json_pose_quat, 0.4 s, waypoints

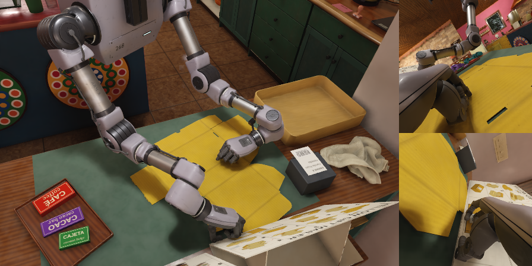R 666 -211 14, 47 -17 -86, 58 80 16, 23, tips 17 21 108, 23 73 110, 5 44 74, -11 40 66, -27 37 59. L 467 27 10, -31 -43 -85, 32 79 -52, 0, tips 21 -44 80, 21 -54 127, 5 -44 74, -11 -40 66, -27 -38 60. Base. Camera 809 -614 888, -40 57 -72, 79 62 5
{"right": {"position": [0.666, -0.211, 0.014], "rotation": [0.261, 0.318, 0.912, -0.004], "gripper": 0.023, "thumb": [0.017, 0.021, 0.108], "index": [0.023, 0.073, 0.110], "middle": [0.005, 0.044, 0.074], "ring": [-0.011, 0.040, 0.066], "little": [-0.027, 0.037, 0.059]}, "left": {"position": [0.467, 0.027, 0.010], "rotation": [0.113, -0.199, -0.940, 0.252], "gripper": 0.000, "thumb": [0.021, -0.044, 0.080], "index": [0.021, -0.054, 0.127], "middle": [0.005, -0.044, 0.074], "ring": [-0.011, -0.040, 0.066], "little": [-0.027, -0.038, 0.060]}, "base": [0.000, 0.000, 0.000]}

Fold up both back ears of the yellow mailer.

{"right": {"position": [0.676, -0.222, 0.010], "rotation": [0.261, 0.296, 0.919, 0.002], "gripper": 0.024, "thumb": [0.015, 0.019, 0.109], "middle": [0.005, 0.043, 0.075]}, "left": {"position": [0.457, 0.028, -0.006], "rotation": [0.118, -0.198, -0.942, 0.246], "thumb": [0.022, -0.045, 0.081], "index": [0.019, -0.035, 0.119]}}
